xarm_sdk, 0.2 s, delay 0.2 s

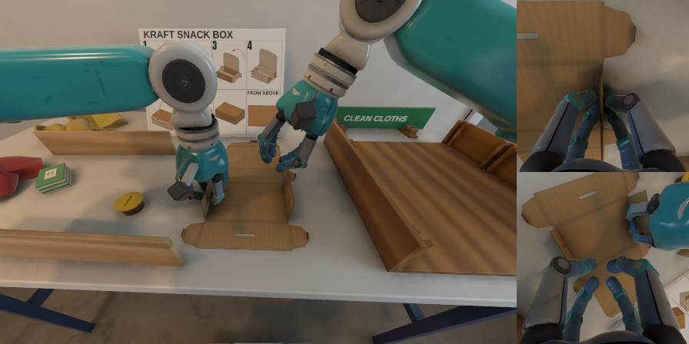R 406 -31 891, 1 41 -91, 92 35 16, 21, tips 0 -19 121, 16 0 121, 0 16 121, -16 0 121. L 389 94 811, 0 5 -100, -68 73 4, 0, tips 0 5 122, 7 0 121, 0 -6 121, -6 0 122. Base. Head 0 40. Camera 160 0 1068, 77 0 -64, 0 -100 0
right.set_servo_cartesian([406.0, -31.2, 891.3, 169.8, -21.9, 114.4])
right.set_gripper_position(140)
right.move_thumb(0.0, -18.7, 121.3)
right.move_index(15.6, 0.0, 120.6)
right.move_middle(0.0, 15.6, 120.6)
right.move_ring(-15.7, 0.0, 120.7)
left.set_servo_cartesian([389.5, 94.5, 811.3, 177.8, 2.1, -137.4])
left.set_gripper_position(0)
left.move_thumb(0.0, 5.5, 122.2)
left.move_index(6.5, 0.0, 121.1)
left.move_middle(0.0, -6.4, 121.1)
left.move_ring(-5.9, 0.0, 122.3)
base.move(0.0, 0.0, 0.0)
head.move(0.0, 40.1)

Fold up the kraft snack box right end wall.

right.set_servo_cartesian([489.3, -87.5, 898.2, 157.3, -20.9, 143.1])
right.set_gripper_position(161)
right.move_thumb(0.0, -22.0, 122.5)
right.move_index(20.7, 0.0, 121.9)
right.move_middle(0.0, 20.6, 121.9)
right.move_ring(-19.7, 0.0, 122.0)
left.set_servo_cartesian([388.7, 94.5, 805.4, 177.6, 1.8, -137.3])
left.move_thumb(-1.0, -16.6, 105.1)
left.move_index(-18.4, 4.0, 102.1)
left.move_middle(-3.0, 17.6, 103.1)
left.move_ring(19.1, 4.0, 104.3)
base.move(-0.2, 0.0, 0.0)
